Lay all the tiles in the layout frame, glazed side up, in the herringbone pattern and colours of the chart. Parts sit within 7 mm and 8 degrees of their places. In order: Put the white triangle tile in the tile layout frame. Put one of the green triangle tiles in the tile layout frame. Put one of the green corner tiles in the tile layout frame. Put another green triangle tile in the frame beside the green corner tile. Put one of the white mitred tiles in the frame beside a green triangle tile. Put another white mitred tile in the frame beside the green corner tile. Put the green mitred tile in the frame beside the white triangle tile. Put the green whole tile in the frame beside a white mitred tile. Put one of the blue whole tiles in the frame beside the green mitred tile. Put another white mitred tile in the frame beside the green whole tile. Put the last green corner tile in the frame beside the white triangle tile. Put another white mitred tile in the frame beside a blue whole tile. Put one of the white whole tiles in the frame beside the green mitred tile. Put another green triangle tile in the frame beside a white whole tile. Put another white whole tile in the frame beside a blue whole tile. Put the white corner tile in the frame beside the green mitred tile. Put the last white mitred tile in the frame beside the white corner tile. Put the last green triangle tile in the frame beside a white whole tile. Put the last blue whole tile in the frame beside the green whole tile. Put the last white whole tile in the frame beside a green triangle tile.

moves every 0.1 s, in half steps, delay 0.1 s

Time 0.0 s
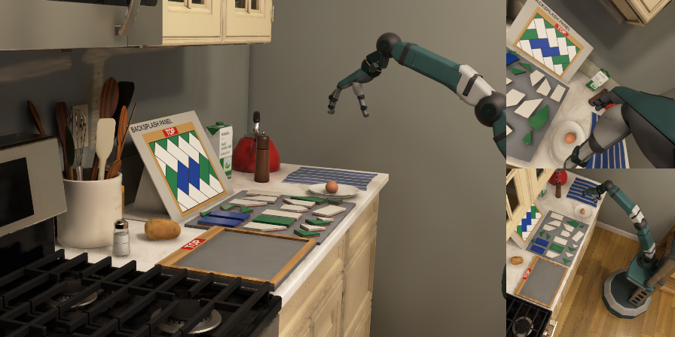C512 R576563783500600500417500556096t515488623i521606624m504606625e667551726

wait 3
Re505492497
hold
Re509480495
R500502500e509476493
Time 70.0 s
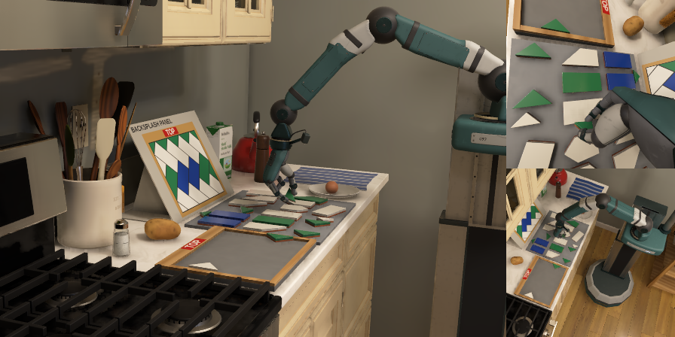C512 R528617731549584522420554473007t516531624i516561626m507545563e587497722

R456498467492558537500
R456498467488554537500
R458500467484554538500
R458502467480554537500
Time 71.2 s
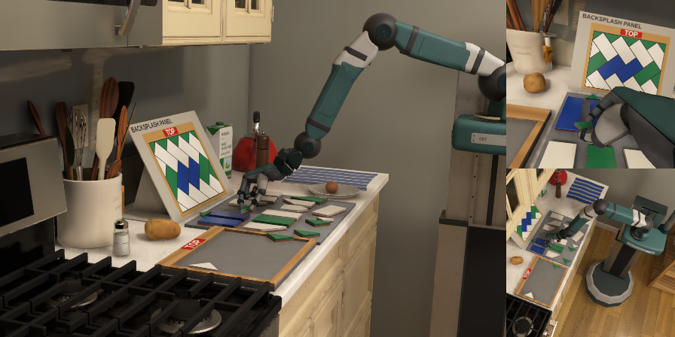C512 R498621709466584457422500563007t516531624i516561626m507545563e584501714

R491506493488510510500t501510498i501491497
R498502498t501507498i500494498
R500500500500500502500t501506499i500495499m500500502
R500500500m500499503
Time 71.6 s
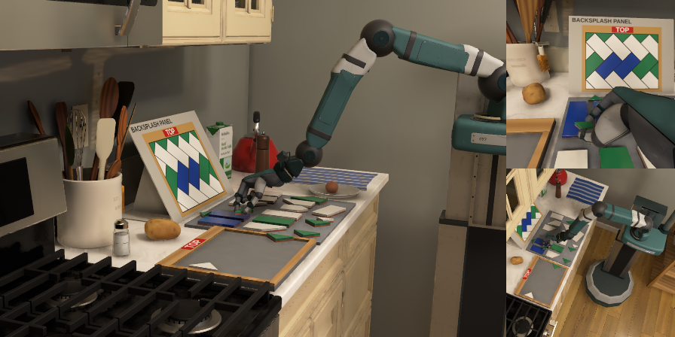C512 R496622707458578453426500567008t516531624i515562626m507545563e583506713

Rt501505499i501494498
Ri501493498 B501500500
B510500501
B525500502
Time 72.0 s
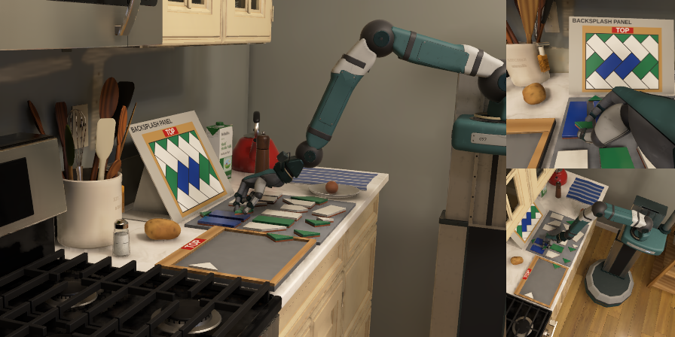C512 R496622707457577453426500567007t516531625i515562626m507544566e583506713

B539500503
B547500504
B546500504
B536500504
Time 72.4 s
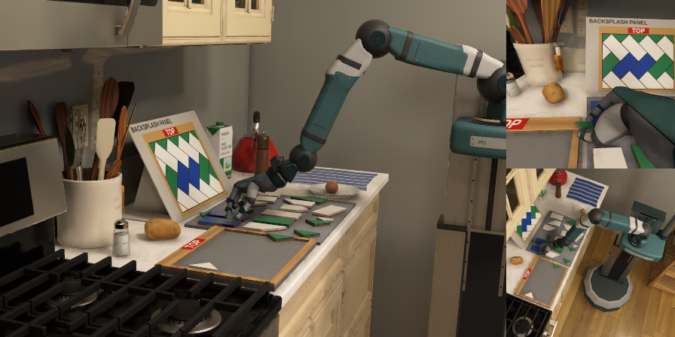C512 R490622690458578453426500567007t516531625i515562626m507544566e578506699

B519500502
hold
hold
hold
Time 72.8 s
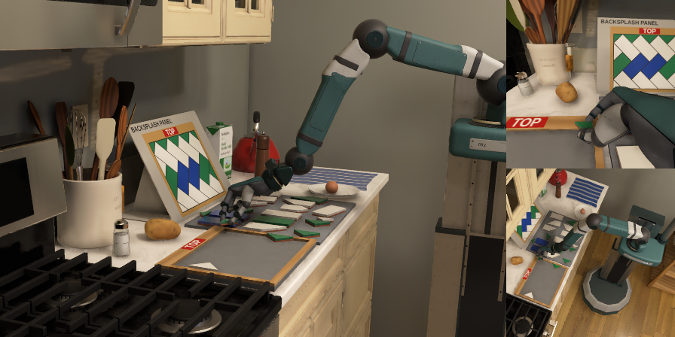C512 R487622683458578453425500566007t516531625i515562626m507544566e574506689

hold
hold
hold
hold
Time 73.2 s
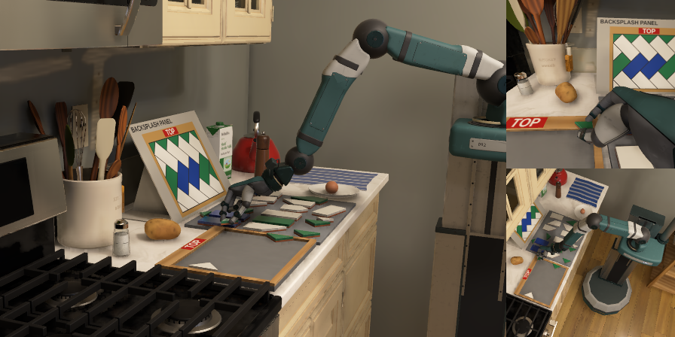C512 R487622683458578453425500566007t516531625i515562626m507544566e574506689

Rt499506498m500500501
hold
hold
hold
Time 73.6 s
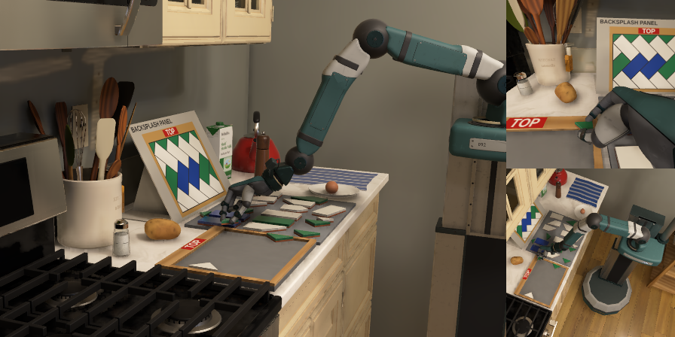C512 R487622683458578453425500566007t516531624i515562626m507544566e574506689

R496508499
R494516497498500502500
R496522497
R500520500
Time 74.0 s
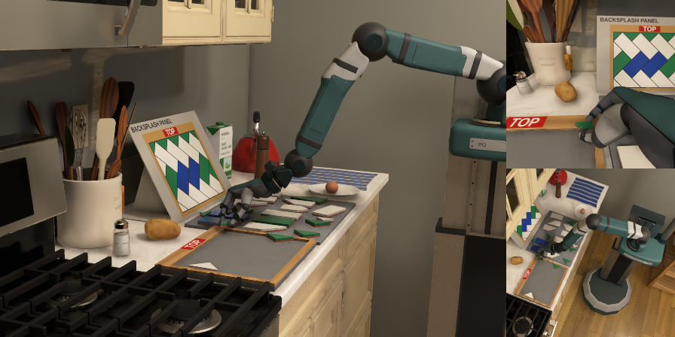C512 R487624682457577452425500567007t515531624i515562626m507544566e574508689

R500514502500500500500
R500508502
R500504500
hold
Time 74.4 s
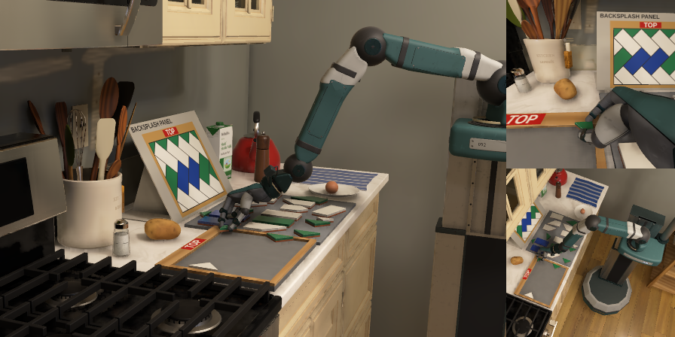C512 R486627683457577452426500567007t515531624i515562626m507544566e573510689

Rt501506499
Rt501507498i501493498
Rt501506499i501494499m500500499
Rt500502500i500498500m500500499
Rt500499500i500501500m500500501
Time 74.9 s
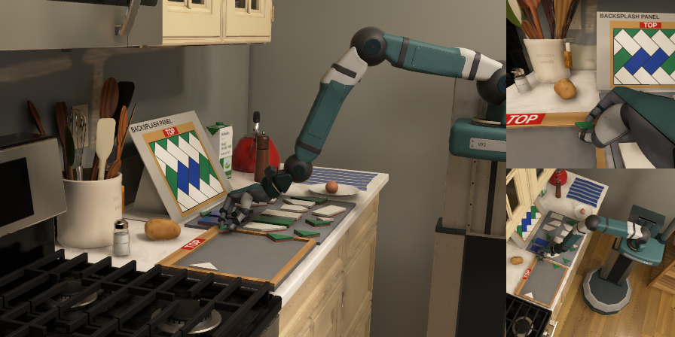C512 R486627683457577452426500567007t516531624i515562626m507544566e573511689

Rt500497500i500504500m500500501
Rt500495500i499506500
hold
Rt500499499
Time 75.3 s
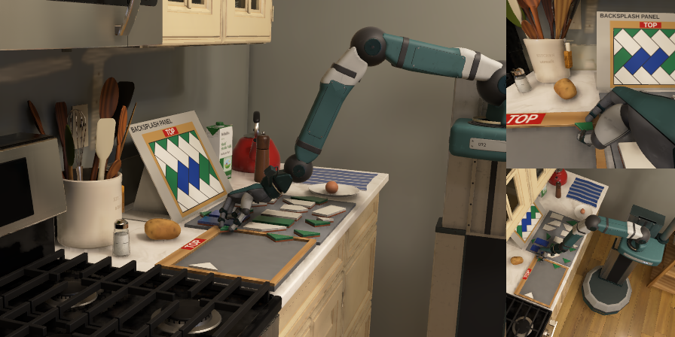C512 R487627683457577452425500567012t515527625i516563626m507544567e573511689

Ri499505500
Rt500501500i499505500
Ri499506500
hold
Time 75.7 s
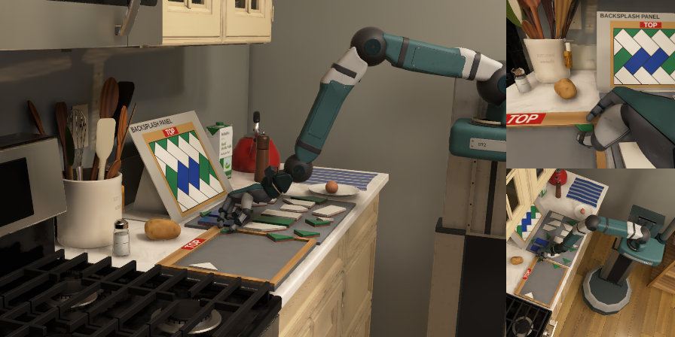C512 R487627682457577452425500567014t515526624i515566625m507544567e573511689

hold
R500492500t500493500i500512500m500500502
R500482502i500513500m500500505
R501478508502500498500i500506500m499500506
R505480519509496497500i500498500
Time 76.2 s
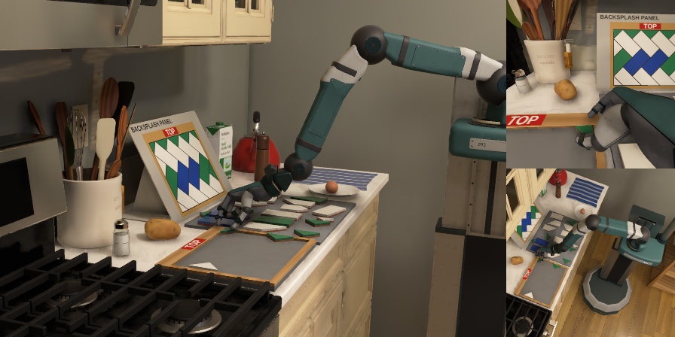C512 R487625683457577452426500567024t515521625i515578625m507544569e573509689

R511480550522492491500i500495500m500500503
R518484584533486485500
R520488606539482482500m500500501
R523494615539480480500
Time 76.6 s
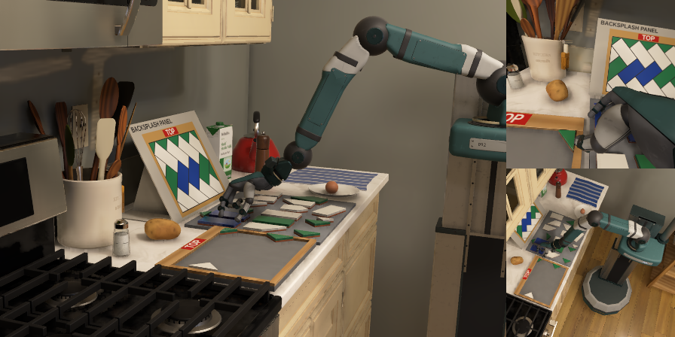C512 R489622693465585462422496562025t515519624i515575625m506544574e575503694

R522496619540478478500
R522498619538476475500
R523504615534476475500
R522508607530478476500
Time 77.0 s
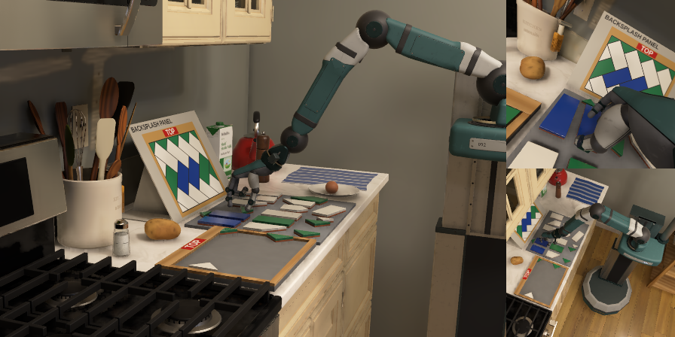C512 R495621718484597484412493547025t515519624i515575625m506544574e578500705

R519510588523480481500
R514510565516486486500
R509508536509492491500
hold
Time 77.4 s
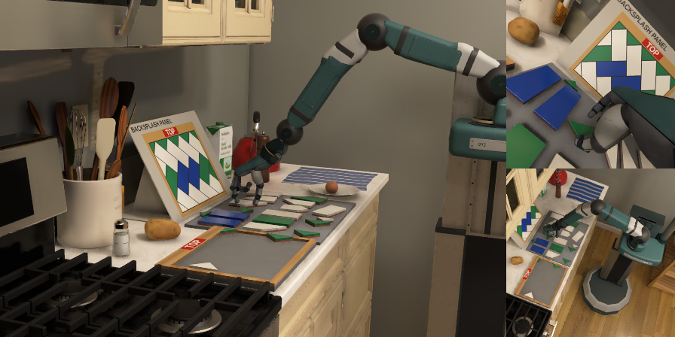C512 R499623737499600500406499533025t515519624i515575625m506544574e580502713

R502500502500500500500
hold
R500498502
hold
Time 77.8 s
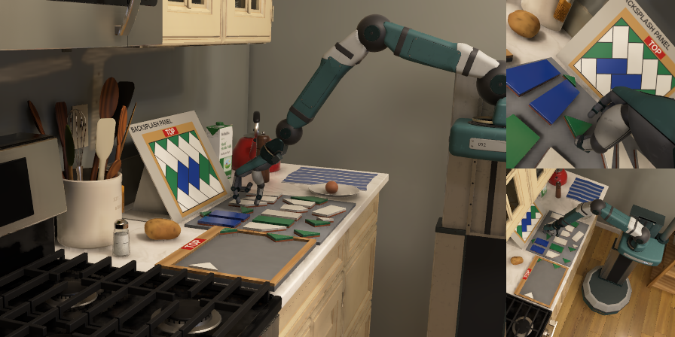C512 R500624738500600501405500532025t515519624i515575625m506544574e580502714

hold
hold
R498510498
R496522497500498500500
R497526495
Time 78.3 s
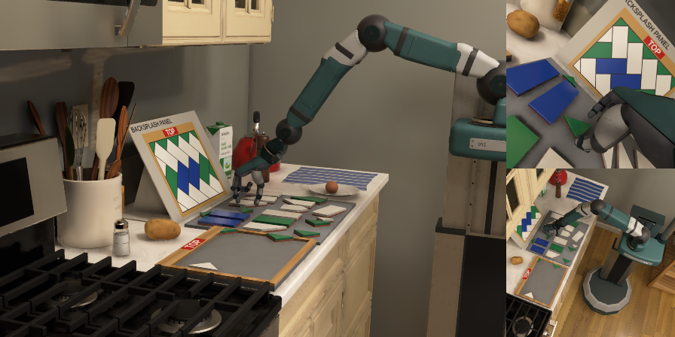C512 R499624738500600501405500532025t515519624i515575625m506544574e580503714

R499524496
R498518498
R500510500
R500504500
